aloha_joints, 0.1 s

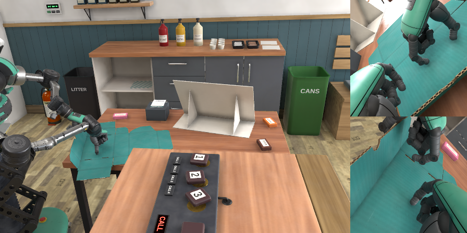R joints 64 35 -69 85 91 -61 -50, 505 -45 11, 1 0 -100, 4 100 1, 42, tips 15 8 117, 15 87 119, 6 44 74, -10 40 66, -22 39 60. L joints 68 48 -88 128 21 -74 77, 434 65 35, 10 -1 -100, -98 18 -10, 30, tips 17 -15 107, 16 -77 107, 6 -44 74, -10 -40 66, -22 -39 59. Torso joints 239. Base. Camera 719 -1450 814, 11 90 -43, 99 -15 -5
[1.193, 0.835, -1.534, 2.227, 0.373, -1.295, 1.341, 0.31, 0.017, -0.015, 0.107, 0.016, -0.077, 0.107, 0.006, -0.044, 0.074, -0.010, -0.040, 0.066, -0.022, -0.039, 0.059, 1.125, 0.611, -1.203, 1.485, 1.581, -1.073, -0.868, 0.44, 0.015, 0.008, 0.117, 0.015, 0.087, 0.119, 0.006, 0.044, 0.074, -0.010, 0.040, 0.066, -0.022, 0.039, 0.060, 0.239, 0.000, 0.000, 0.000]

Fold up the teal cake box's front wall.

[1.259, 0.791, -1.512, 2.106, 0.547, -1.265, 1.252, 0.29, 0.016, -0.017, 0.106, 0.016, -0.077, 0.108, 0.006, -0.044, 0.074, -0.010, -0.040, 0.066, -0.021, -0.039, 0.059, 1.112, 0.591, -1.223, 1.444, 1.568, -1.071, -0.885, 0.47, 0.015, 0.007, 0.118, 0.016, 0.091, 0.121, 0.006, 0.043, 0.075, -0.010, 0.041, 0.066, -0.021, 0.040, 0.060, 0.238, 0.000, 0.000, 0.000]
